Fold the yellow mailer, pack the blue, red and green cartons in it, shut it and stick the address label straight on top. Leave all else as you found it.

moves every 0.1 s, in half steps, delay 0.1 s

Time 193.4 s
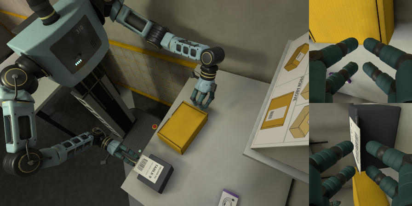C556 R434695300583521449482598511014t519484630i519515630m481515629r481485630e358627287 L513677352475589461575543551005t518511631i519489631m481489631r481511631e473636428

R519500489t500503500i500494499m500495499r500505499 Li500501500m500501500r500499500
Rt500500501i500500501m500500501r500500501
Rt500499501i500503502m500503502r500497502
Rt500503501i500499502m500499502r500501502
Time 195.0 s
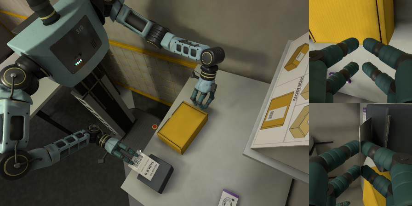C556 R435682300583522449482598511000t519494630i519505631m481506630r481494630e355620284 L513677352475589461575543551004t518510631i519490631m481490631r481510631e473636428

R489454508
Rr500513493
hold
hold
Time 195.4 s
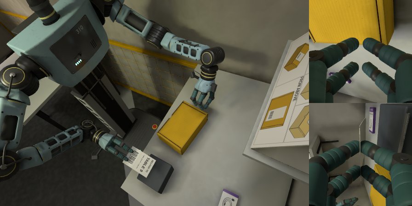C556 R434675301583521449482598511000t519494630i519505631m481506630r481494630e350616283 L513677352475589461574543551004t518510631i519490631m481490631r481510631e473635428

R500498503499500498500
hold
hold
R525500524498502501500
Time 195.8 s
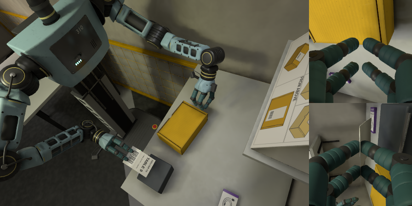C556 R434674301583521449483598511000t519494630i519505631m481506630r481494630e350616283 L513677352475589461575543551004t518510631i519490631m481490631r481510631e473636428

R551500549498504501500
R578500572500508500500
R589502584500510500500e616564534
R592500589500510500500e620562546
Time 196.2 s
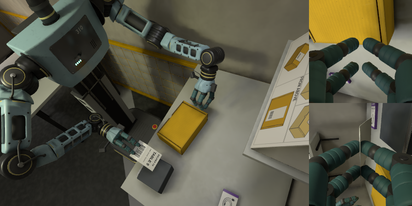C556 R443675309582520446483598511000t519494630i519505631m481506630r481494630e359622285 L513677352475589461575543551004t518510631i519490631m481490631r481510631e473635428

R592500589500508500500
R591500590500508500500
R591500587500508500500
R591500587500508500500
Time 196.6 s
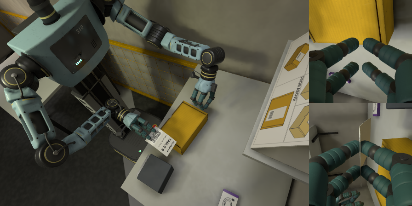C556 R459675324578520441484598511000t519494630i519505631m481506630r481494630e379632294 L514677352475589461575543551004t518510631i519490631m481490631r481510631e473636428

R590502585501508502500 L495498496
R585514582501508502500e580526592 L480498473500502500500
R576528573501506502500 L462496441
R550546548503504500500 L445494411500502500500
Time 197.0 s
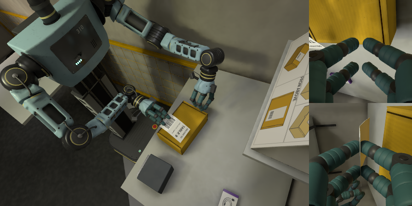C556 R475677338575520437484598512000t519494630i519505631m481506630r481494630e394640310 L512677350474589461575543550004t518510631i519490631m481490631r481510631e473635427

R524556522505500504500 L436494396
R501548504510500510500 L432496391498502501500
R494532499517498520500 L434502397
R493518500523500525500 L451524427
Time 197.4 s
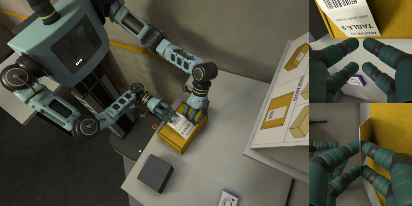C556 R480685343573525436481597516000t519494630i519505631m481506630r481494630e399643320 L502677332473588462575544549004t518510631i519490631m481490631r481510631e470632416

R495510504525500527500 L472548461
R498504504517500520500i500484491m500488494 L489560488500500500500
L497558500
L498546504
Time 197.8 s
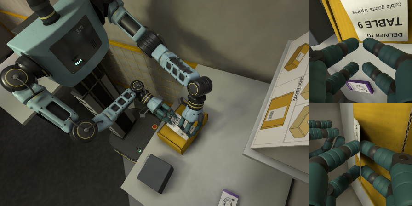C556 R479687343568543440468590528000t519494630i519505631m481506630r481494630e398642317 L497685324473588462575544549004t518510631i519490631m481490631r481510631e466628407

L498536504
L497526502
Rt500507497i500488494m500491496r500510495 L497518502
Rt500502499i500496498m500497499r500504499 L497512502
